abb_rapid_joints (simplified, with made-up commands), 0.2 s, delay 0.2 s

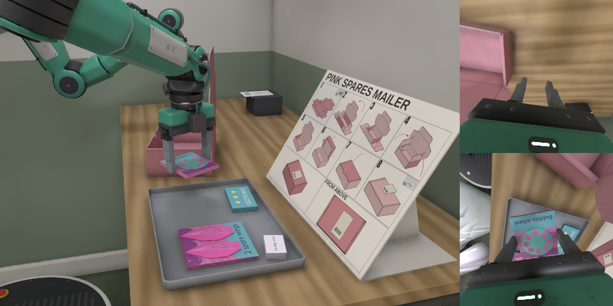R joints 66 55 -95 106 68 -70 119, 510 -292 100, 0 0 -100, 90 44 0, 83. L joints 21 6 -13 103 12 -111 1, 585 193 155, 17 -4 -98, 26 96 0, 41. Torso joints 787. Base. Camera 387 -1108 436, 24 90 -36, 97 -25 0
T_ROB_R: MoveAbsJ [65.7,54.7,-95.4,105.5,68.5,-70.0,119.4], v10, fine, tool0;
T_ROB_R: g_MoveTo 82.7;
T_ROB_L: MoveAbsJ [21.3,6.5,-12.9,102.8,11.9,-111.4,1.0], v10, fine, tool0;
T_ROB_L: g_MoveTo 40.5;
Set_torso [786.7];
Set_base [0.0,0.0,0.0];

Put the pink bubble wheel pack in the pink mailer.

T_ROB_R: MoveAbsJ [70.0,47.6,-99.0,108.4,68.7,-72.4,88.4], v300, fine, tool0;
T_ROB_R: g_MoveTo 76.2;
T_ROB_L: MoveAbsJ [21.3,6.4,-13.0,102.8,11.9,-111.3,1.0], v10, fine, tool0;
Set_torso [787.6];
Set_base [-0.1,0.0,0.0];
